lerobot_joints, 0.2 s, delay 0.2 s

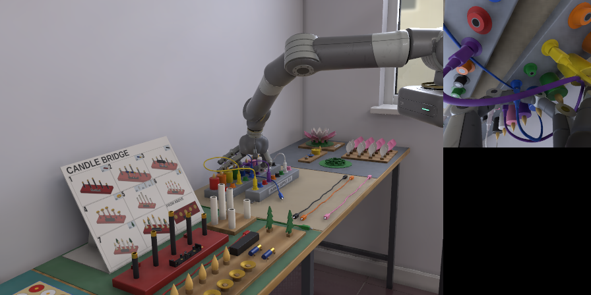R joints 10 87 -55 77 -93 -41 118, 521 -532 56, 3 -37 -93, 99 -14 9, 5, tips 0 -16 157, 30 126 155, 0 13 159, -30 126 156. Torso joints 915. Base. Camera 798 1182 570, -9 -97 -23, -99 10 -4
{"j1.pos": 10.4, "j2.pos": 87.1, "j3.pos": -55.5, "j4.pos": 77.2, "j5.pos": -92.7, "j6.pos": -41.3, "j7.pos": 117.6, "grip.pos": 3, "thumb_x.pos": 0.0, "thumb_y.pos": -15.7, "thumb_z.pos": 157.0, "index_x.pos": 30.3, "index_y.pos": 126.3, "index_z.pos": 155.3, "middle_x.pos": 0.0, "middle_y.pos": 12.9, "middle_z.pos": 159.0, "ring_x.pos": -30.3, "ring_y.pos": 125.9, "ring_z.pos": 155.7, "t1.pos": 915.4, "forward.pos": 0.0, "left.pos": 0.0, "turn_left.pos": 0.0}

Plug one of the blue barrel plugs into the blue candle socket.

{"j1.pos": 13.9, "j2.pos": 88.5, "j3.pos": -55.2, "j4.pos": 71.3, "j5.pos": -95.7, "j6.pos": -48.0, "j7.pos": 123.6, "grip.pos": 0, "thumb_x.pos": 0.0, "thumb_y.pos": 4.0, "thumb_z.pos": 144.3, "index_x.pos": 30.3, "index_y.pos": 125.9, "index_z.pos": 155.5, "middle_x.pos": 0.0, "middle_y.pos": -16.7, "middle_z.pos": 138.1, "ring_x.pos": -30.3, "ring_y.pos": 126.6, "ring_z.pos": 155.8, "t1.pos": 914.5, "forward.pos": 0.0, "left.pos": 0.0, "turn_left.pos": 0.0}
